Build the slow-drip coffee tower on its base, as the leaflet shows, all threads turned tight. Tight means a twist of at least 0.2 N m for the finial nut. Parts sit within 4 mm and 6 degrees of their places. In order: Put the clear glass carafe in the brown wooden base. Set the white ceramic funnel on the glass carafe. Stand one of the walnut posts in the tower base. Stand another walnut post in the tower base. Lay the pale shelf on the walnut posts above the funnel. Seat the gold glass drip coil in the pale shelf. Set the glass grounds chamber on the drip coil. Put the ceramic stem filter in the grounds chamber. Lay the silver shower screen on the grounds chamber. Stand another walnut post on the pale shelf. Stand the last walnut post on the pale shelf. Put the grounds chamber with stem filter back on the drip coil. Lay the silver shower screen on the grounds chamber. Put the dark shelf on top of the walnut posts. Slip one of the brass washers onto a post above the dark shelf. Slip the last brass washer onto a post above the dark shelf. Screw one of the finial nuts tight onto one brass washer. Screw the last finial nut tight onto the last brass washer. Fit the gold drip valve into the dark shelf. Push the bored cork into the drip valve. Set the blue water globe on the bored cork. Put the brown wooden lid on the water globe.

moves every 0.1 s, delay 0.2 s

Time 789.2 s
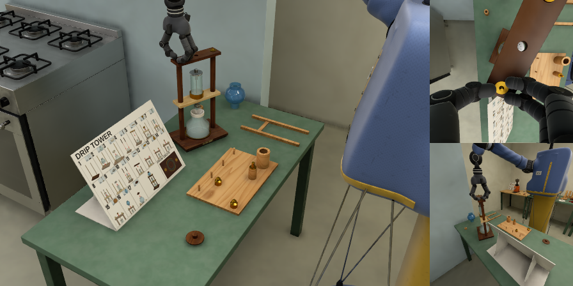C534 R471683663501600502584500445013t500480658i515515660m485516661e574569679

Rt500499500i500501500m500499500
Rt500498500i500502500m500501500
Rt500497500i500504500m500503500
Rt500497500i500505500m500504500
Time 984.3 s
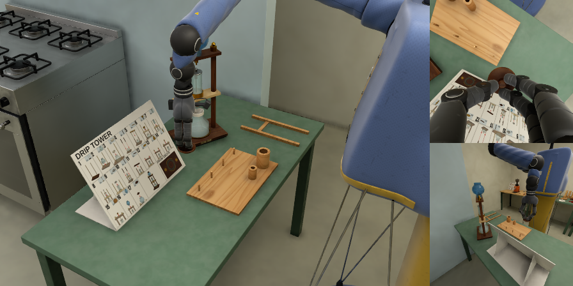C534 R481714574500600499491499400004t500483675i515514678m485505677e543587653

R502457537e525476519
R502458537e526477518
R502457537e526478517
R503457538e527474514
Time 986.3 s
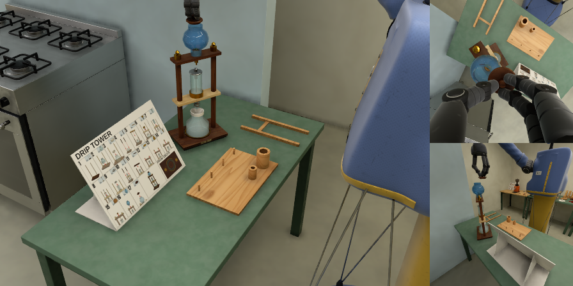C534 R486638666500600499492499400003t500484676i515514678m485504677e595538674

R498511507
Rt500504499i500494498m500501501
hold
R501498498
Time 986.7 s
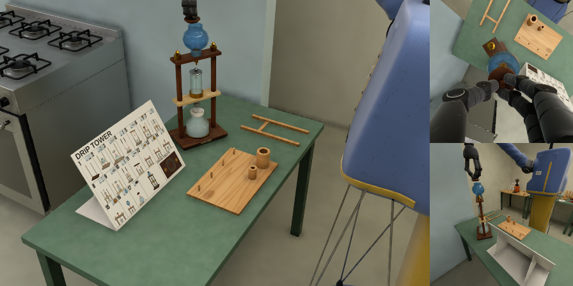C534 R483643678500600499492499400002t500484676i515514678m485504677e593541675

hold
hold
R500499498
R500499497
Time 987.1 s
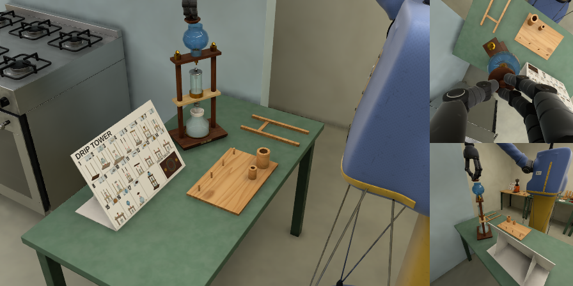C534 R484642678500600500492500400003t500484676i515514678m485504677e593541675

hold
hold
hold
R502498498
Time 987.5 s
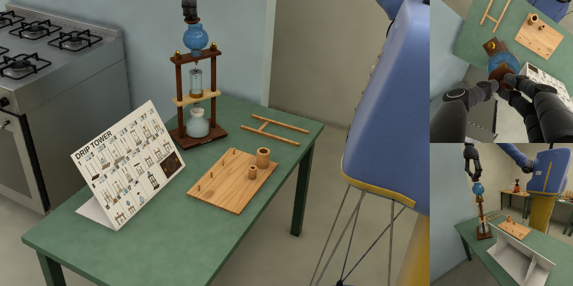C534 R483643678500600500492500400003t500484676i515514678m485504677e593541675

R504499497
R505499497499500501500
R505499497
R506500497499500501500
R505500496
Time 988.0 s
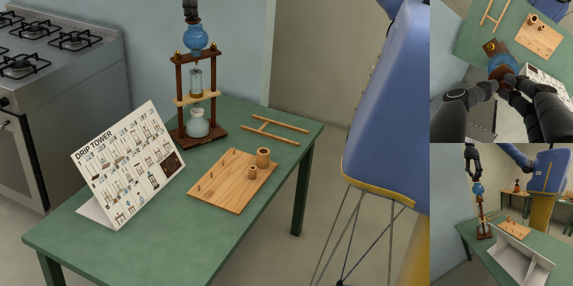C534 R484643677500600499493499400003t500484676i515514678m485504677e595541676

R504501497500500501500
R503502497
R503503498
R501503498
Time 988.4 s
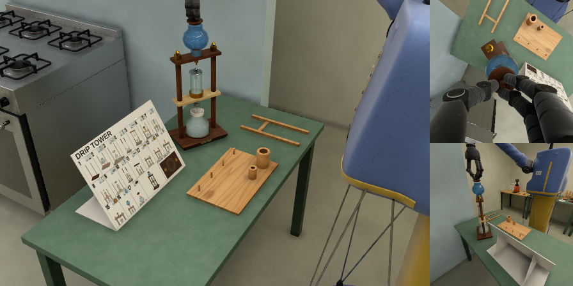C534 R486644677498600499493499400003t500484676i515514678m485504677e597542678

R500504498
R500504498
R501503498
R501503498
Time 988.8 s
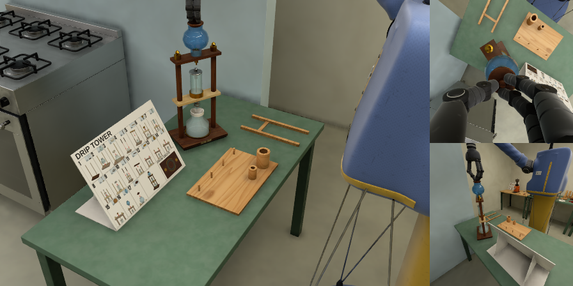C534 R486646677498600499493498400003t500484676i515514678m485504677e598543679

R501502498
R501498498
Rt500505498i500492497m500499499
hold
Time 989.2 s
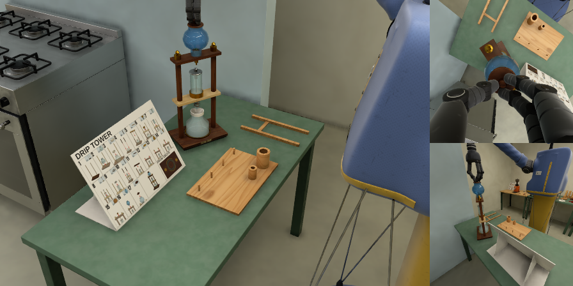C534 R487647677498600499493499400003t500484676i515514678m485504677e598544680

hold
hold
hold
Rt500503499i500494498
Rt500501499i500498499m500499500
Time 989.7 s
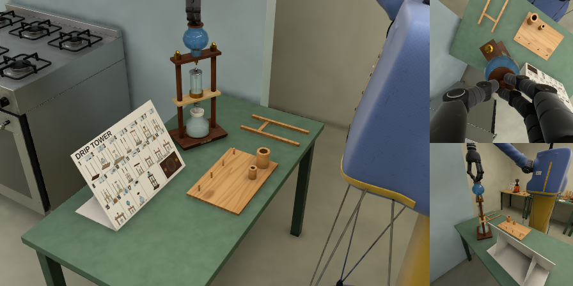C534 R487647677498600499493498400003t500484676i515514678m485504677e598544680

Rt500499500i500501500m500501500
Rt500498500i500502500m500503500
Rt500497500i500503500m500504500
Rt500496500i500504500m500505500
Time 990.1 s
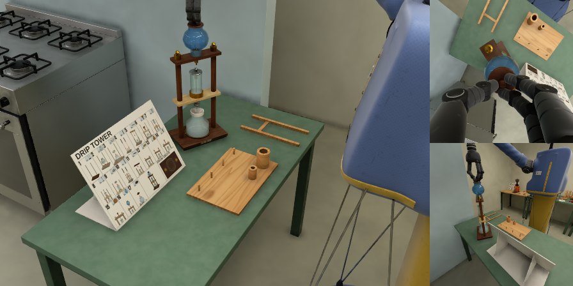C534 R487647677498600499493498400004t500483676i515515678m485504677e598544680

Rt500488500i500512499m500515500
Rt500481500i500520499m500526500
Rt500478501i500521500m500528501
Rt500487500m500523501
